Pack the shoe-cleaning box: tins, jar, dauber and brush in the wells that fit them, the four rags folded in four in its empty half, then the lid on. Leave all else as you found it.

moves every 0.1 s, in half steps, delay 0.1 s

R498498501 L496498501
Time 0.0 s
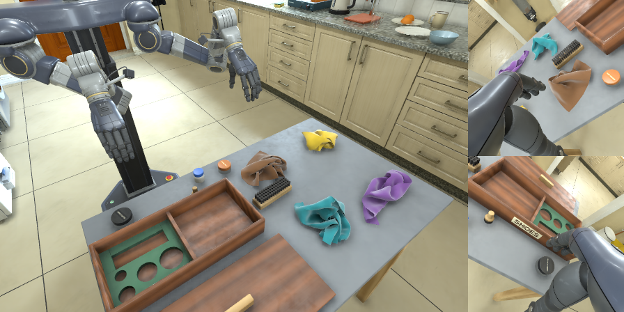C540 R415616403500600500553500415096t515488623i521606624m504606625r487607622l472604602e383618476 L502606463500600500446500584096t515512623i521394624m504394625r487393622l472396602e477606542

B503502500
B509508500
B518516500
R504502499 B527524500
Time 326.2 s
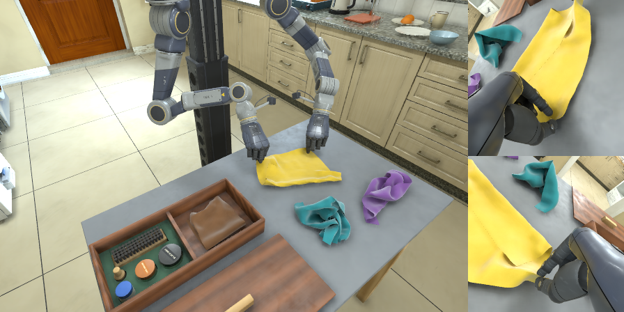C540 R518650421502600495538495408000t514534624i517547624m507545563r490543556l478542551e431621460 L568659447500600502534499594000t515464624i516444626m506456574r490459566l478461559e589601546

Lt500496500i501506499
Lt500495500i501505499
Lt500494500i501505499
Li500501500
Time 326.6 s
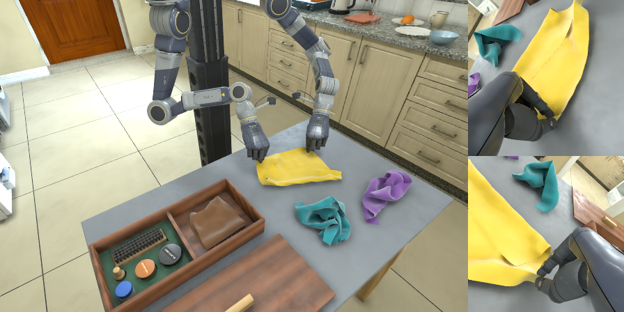C540 R518650421502600495538495408000t514534624i517547624m507545563r490543556l478542551e431621460 L568659447500600502534498594000t515460625i517447626m506456574r490459566l478461559e589601546

Lt500491497i501510497m500500499r500500499
Lt501483493i503518493m500500497r500500497l501499498
Lt502478490i504524489
Lt503476490i504523489m500500497r500500497l501499497
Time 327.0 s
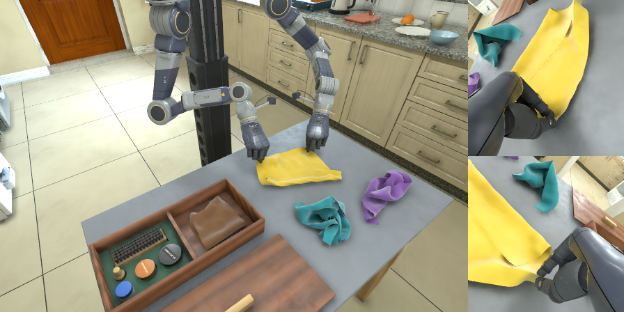C540 R518650421502600495538495408000t514534624i517547624m507545563r490543556l478542551e431621460 L568659448500600503534497594000t513457624i518453624m506456572r490459563l479460558e590601546

Lm500500497r500500497
Lt506479492m500500497l500500498
Li503517491m500500497r500500497l500500498
Lm500500497l500500498
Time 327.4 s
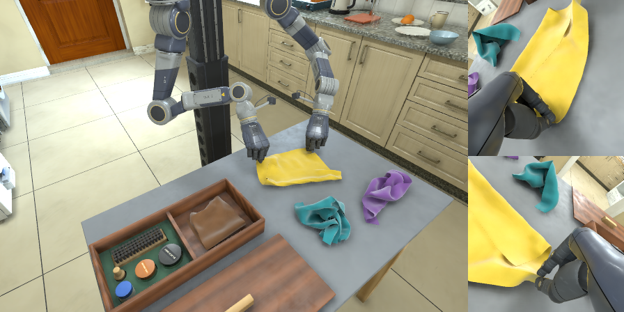C540 R518650421502600495538495408000t514534624i517547624m507545563r490543556l478542551e431621460 L568660448500600503534497594000t508454623i518456623m507456569r490459561l479460555e589601546

Lm500500497r500499497l500499498
Lm500500497l500499498
L500492500498496501500t509484494i502513494m500500497r499499498l500499498
L500482500496490501500m500500497r499499498l500499498
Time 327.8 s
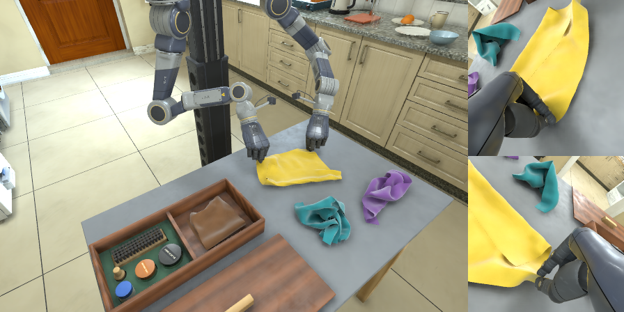C540 R518650421502600495538495408000t514534624i517547624m507545563r490543556l478542551e431621460 L568660448500600503534497594000t507452622i518458622m506455566r490458558l478459552e589601546

L497476499496488501500t509484494m500500497
L496476499496488499500m500500498r500499499
L498476501496488499500i502511494
L498476501496490501500t507506503i498489504m500501501r500500502l501501502
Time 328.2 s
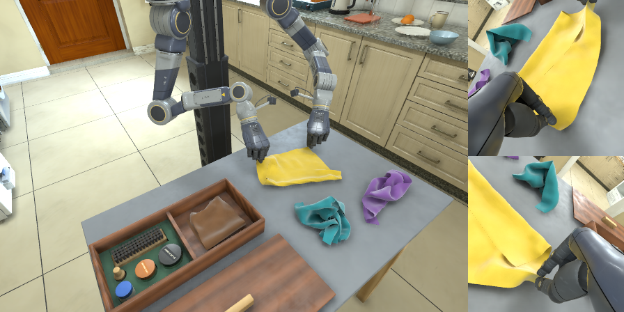C540 R518650421502600495538495408000t514534624i517547624m507545563r490543556l478542551e431621460 L568654447500600499524501597000t508450622i519460622m506455564r490457556l478458551e587603549

L497476499496490501500i498489503m500502505r500501505l501502504
L497478499496490501500t507506503i499490503m500502507r500502507l501502506
L498486501498492501500t507501501i500495501m500501506
L498494501t506500501i500496502m500500502r500500502l500500501
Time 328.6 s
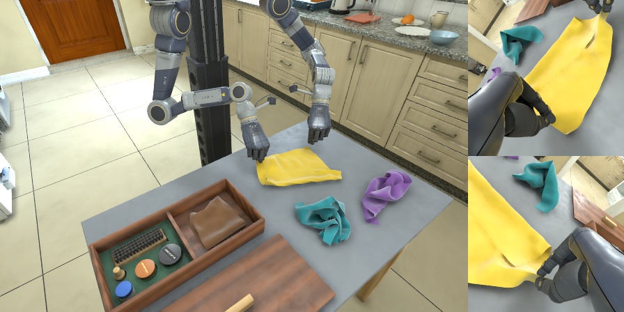C540 R518650421502600495538495408000t514534624i517547624m507545563r490543556l478542551e431621460 L567650447499600497517504599000t508453623i519457622m506457570r490459563l479460557e585604551

Li500496502r500500499
Lt506501501i501496502m500500499l500500499
Lt504501500m500500499r500500498l500500499
Lt503506501i501492503m500501502
Lt503520505i501478506m499500519r500499500
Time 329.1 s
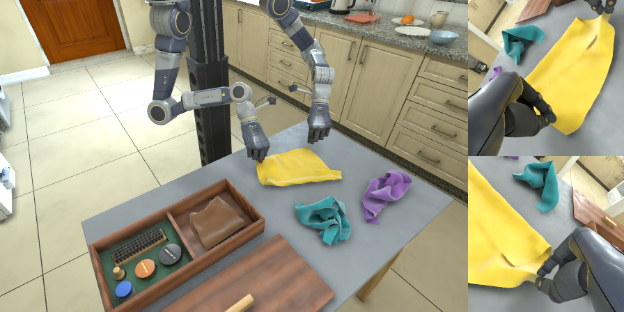C540 R518650421502600495538495408000t514534624i517547624m507545563r490543556l478542551e431621460 L568650447499600497516504599000t508452622i520456623m506456570r490459561l478460556e585604550

Lt501535505i503456506m498483543r500500502l501500501
Lt503548500i505449500m500450550r500500503l500500502
Lt504537497i504463496m501441533
Lt503526495i502481495m502457510r500500502l500500502
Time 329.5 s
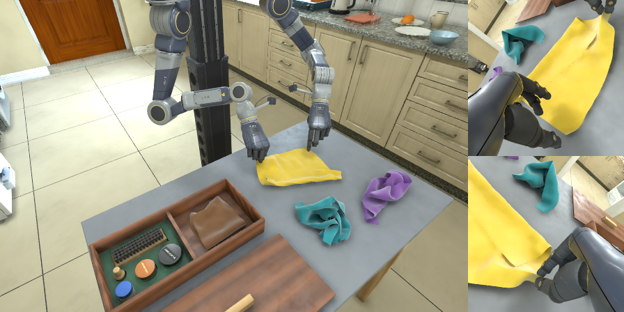C540 R518650421502600495538495408000t514534624i517547624m507545563r490543556l478542551e431621460 L568650447499600497517504599079t512500626i524401626m505413626r490459564l478460557e585604551

Lt502512497i501493498m501481500r500500502
Li500497499
Lr500501501l500500501
hold
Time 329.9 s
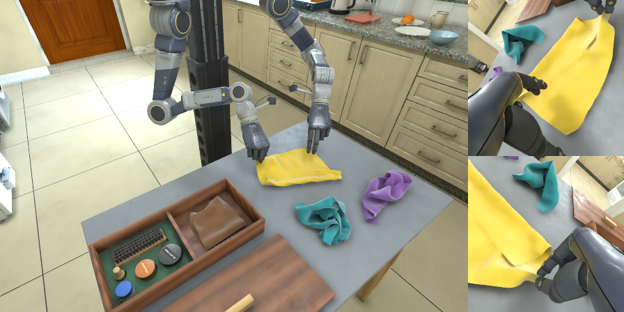C540 R518650421502600495538495408000t514534624i517547624m507545563r490543556l478542551e431621460 L568650447499600497517504599096t514512623i525394624m506394626r490459566l478460559e585604551

Lt501492502i499504501m500503500l501501501
L497500503500502500500t501484502i499512501m500511500
L497502503502504499500t501485501i499511500m500511500
L497504503502504499500t500490500i500508499m500511500
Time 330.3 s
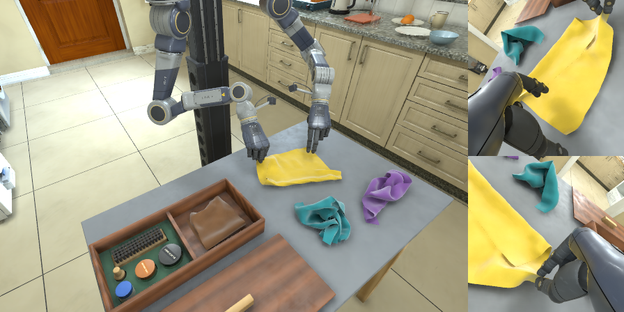C540 R518650421502600495538495408000t514534624i517547624m507545563r490543556l478542551e431621460 L567650447499600497518503598083t515500625i524405627m506402626r490460566l479461560e585604551

L497504503502504499500t500491499i500509499m500511499
L497502505502504499500t500488500i500512500m500512500
L497502503500504500500t500488500i500512500m500512500
L495504504500504500500t500489500i500512500m500512500
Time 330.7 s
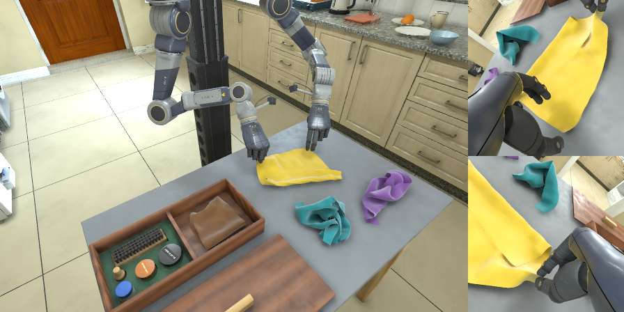C540 R518650421502600495538495408000t514534624i517547624m507545563r490543556l478542551e431621460 L567651447499600498521502598055t515487625i524418625m506416625r490460566l479461560e586603550

L495504504502504499500t500491500i500511500m500512500
L497502503502504499500t500498500i500502500m500502500
L499502503502504499500i500502500m500502500
L497502505502504499500t500498499i500502499m500502499
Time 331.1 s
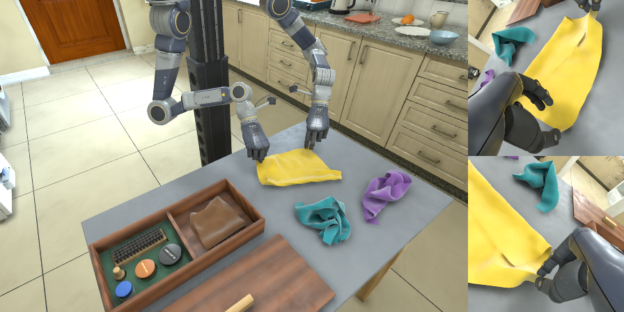C540 R518650421502600495538495408000t514534624i517547624m507545563r490543556l478542551e431621460 L567652448499600500524501597038t515479625i524427625m506426625r490460566l479461560e587602550

L497502505500504500500t501489498i500507499m500507498r500499498l500499498
L497504503500504500500t500498500i500501500m500501500r500499500l500499500
L497504503502504499500t500493499i500503500m500503500r500500499l500500499
L497502503502504499500t499504501i500498501m500499501r500500501l500501501
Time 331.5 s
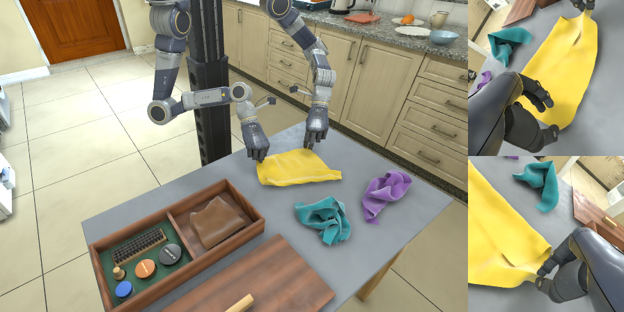C540 R518650421502600495538495408000t514534624i517547624m507545563r490543556l478542551e431621460 L566653449499600500527500596028t515473624i524431625m506430625r490459565l479460559e588602550

L497502503502504499500
L497502503502504499500t500504501l500500501
L497502503500504500500
L497502503
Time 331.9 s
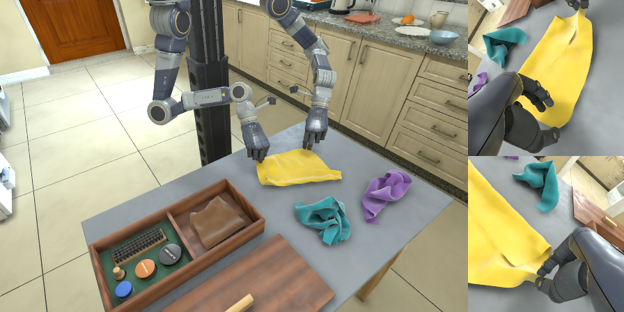C540 R518650421502600495538495408000t514534624i517547624m507545563r490543556l478542551e431621460 L566654449500600502530499595031t515476625i524430626m506430625r490459566l479461560e589601549

hold
hold
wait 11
L498506501
L498514501
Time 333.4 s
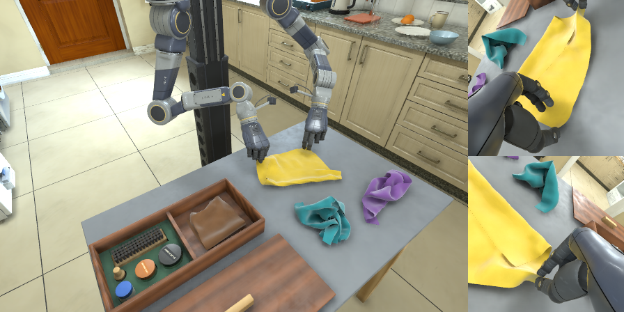C540 R518650421502600495538495408000t514534624i517547624m507545563r490543556l478542551e431621460 L566654449500600501530499595031t515476625i524430626m506430625r490459566l479461560e588601549

L497518499497500499500
L497518499
L498516501498500501500e500498500
L500516500
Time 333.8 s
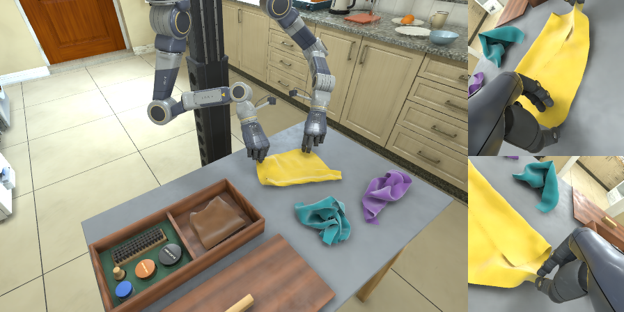C540 R518650421502600495538495408000t514534624i517547624m507545563r490543556l478542551e431621460 L566658449500600500530500595031t515476625i524430626m506430625r490459566l479461560e587602549

hold
hold
hold
Lt500494500i500506500m500505500
hold
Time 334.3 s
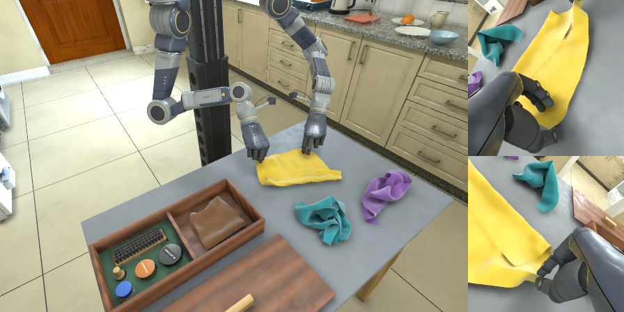C540 R518650421502600495538495408000t514534624i517547624m507545563r490543556l478542551e431621460 L566659449499600500530500595031t515476625i524431626m506430625r490459566l479461560e587602549

Lt500493500i500506500m500505500
Lt500493499i500506499m500505500
L498506501t500493499i500506500m500505500
Lt500492499i500505500m500505500
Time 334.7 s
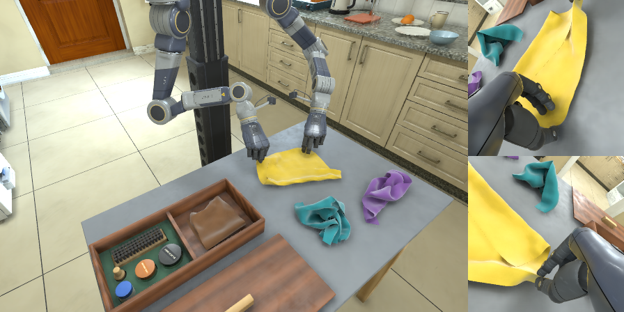C540 R518650421502600495538495408000t514534624i517547624m507545563r490543556l478542551e431621460 L566659449500600500530500595022t515474625i524438626m506437625r490459566l479461560e587602549

Li500505500m500505500
Lt500493500i500506500m500505500
Lt500493500i500506500m500505500
Lt500492499i500506500m500505500
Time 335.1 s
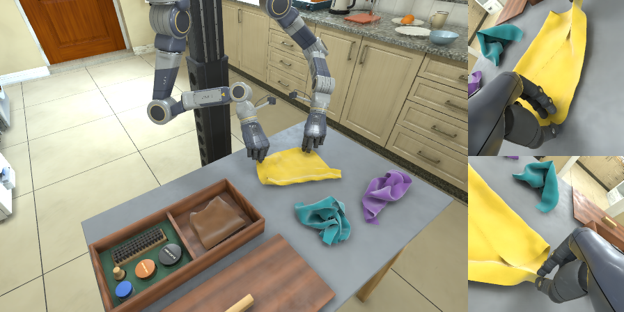C540 R518650421502600495538495408000t514534624i517547624m507545563r490543556l478542551e431621460 L566659449500600500530500595011t515470625i524445626m506444625r490459566l479461560e587602549

Lt500489499i500506499m500505500
Li500505499m500505500
Lt500489499m500505500
Lt500488498m500504499
